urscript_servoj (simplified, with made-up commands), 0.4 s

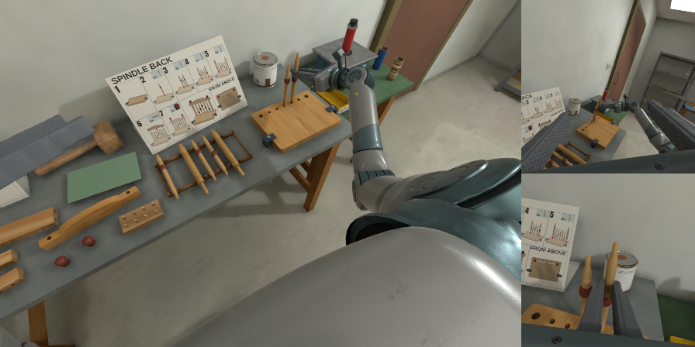R joints 20 28 28 80 -118 58 133, 739 -590 173, 93 17 -34, 18 -98 0, 13. L joints 27 17 3 144 -101 79 21, 478 64 457, 38 -92 -7, -82 -37 44, 128. Torso joints 773. Base. Camera 115 -39 707, 48 -30 -83, -53 -85 0
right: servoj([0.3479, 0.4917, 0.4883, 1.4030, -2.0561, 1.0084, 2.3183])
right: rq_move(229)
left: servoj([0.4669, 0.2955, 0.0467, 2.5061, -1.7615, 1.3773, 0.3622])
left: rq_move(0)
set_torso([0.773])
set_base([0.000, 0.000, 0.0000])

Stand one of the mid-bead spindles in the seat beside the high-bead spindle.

right: servoj([0.3357, 0.4780, 0.4915, 1.3695, -2.0351, 0.9825, 2.2683])
right: rq_move(255)
set_base([0.000, 0.000, -0.0003])
